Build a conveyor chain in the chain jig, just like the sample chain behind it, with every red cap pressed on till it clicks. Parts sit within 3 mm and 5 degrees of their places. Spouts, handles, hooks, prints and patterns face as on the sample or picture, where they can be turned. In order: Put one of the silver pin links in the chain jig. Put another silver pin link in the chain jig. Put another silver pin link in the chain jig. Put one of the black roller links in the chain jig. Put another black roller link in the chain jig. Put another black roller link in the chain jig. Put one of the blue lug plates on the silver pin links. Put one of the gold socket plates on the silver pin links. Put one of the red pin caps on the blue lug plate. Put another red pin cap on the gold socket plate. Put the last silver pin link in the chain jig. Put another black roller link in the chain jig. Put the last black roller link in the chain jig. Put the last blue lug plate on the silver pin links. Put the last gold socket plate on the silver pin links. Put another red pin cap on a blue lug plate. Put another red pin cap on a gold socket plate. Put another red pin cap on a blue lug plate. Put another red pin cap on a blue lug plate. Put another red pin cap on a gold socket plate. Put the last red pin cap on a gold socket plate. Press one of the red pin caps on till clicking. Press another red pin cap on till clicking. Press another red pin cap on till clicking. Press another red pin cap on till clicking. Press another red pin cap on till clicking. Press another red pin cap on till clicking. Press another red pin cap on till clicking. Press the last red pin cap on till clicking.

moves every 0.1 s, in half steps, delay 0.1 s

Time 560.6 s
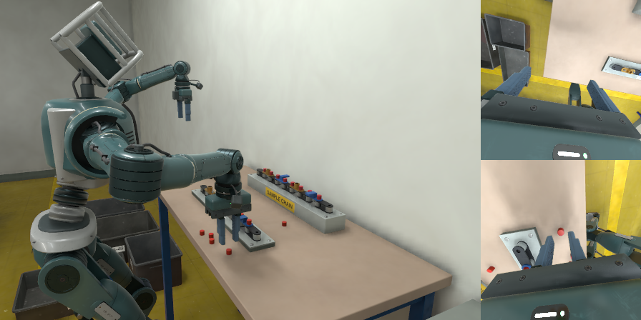C514 R492607455499600500412499453028e456541391 L438549633500600500543500410110e367518636

R500532500
R498532498
R500524500
R500516500
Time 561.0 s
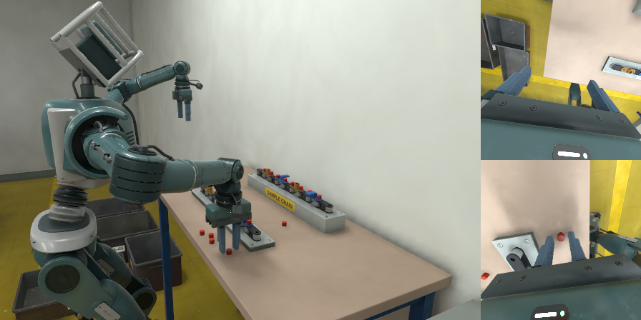C514 R492614455499600501412500453028e457541392 L438549633500600500543500410110e367518636

R500508500
hold
hold
hold
R500500500500500500472
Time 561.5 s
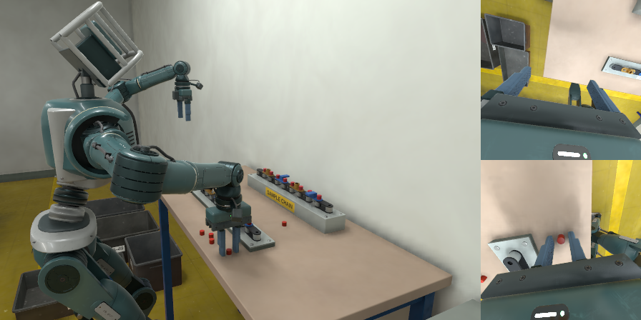C514 R492615455499600501412500453028e457541392 L438549633500600500543500410110e367518636

hold
hold
hold
hold
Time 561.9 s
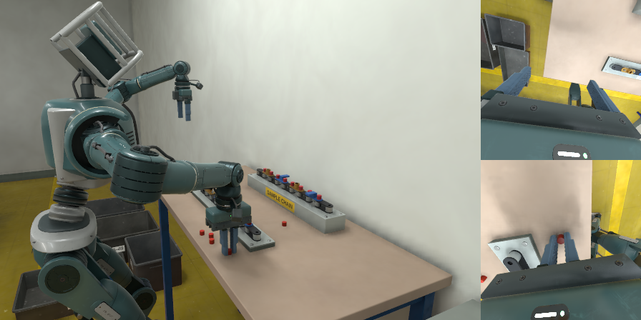C514 R492615455499600501412500453014e457541392 L438549633500600500543500410110e367518636

hold
R500488500
R500466500
R503442512
R503426530
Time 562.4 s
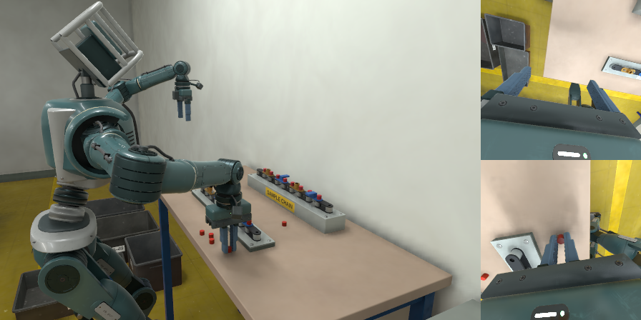C514 R492610455499600501412500453014e456541392 L438549633500600500543500410110e367518636

R505428554498502500500
R506446574e562458545
R508466590500504500500e573452562
R506484596e572456572
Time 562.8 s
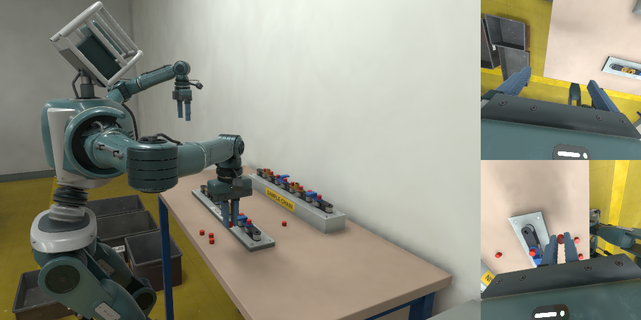C514 R494597468500600500411499454014e468533401 L438549633500600500543500410110e367518636

R504496598
R506500598502502500500
R506502596502504500500
R505504588
